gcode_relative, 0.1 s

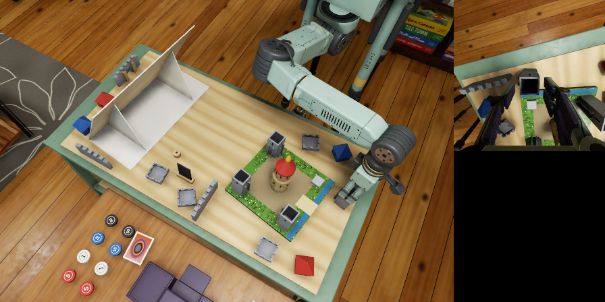R 633 323 120, 0 0 -100, 99 -12 0, 53. Base. Camera 1126 258 985, -38 -29 -88, -61 79 0

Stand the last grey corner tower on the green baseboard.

G91 G1 X-0.1 Y0.1 Z-1.7
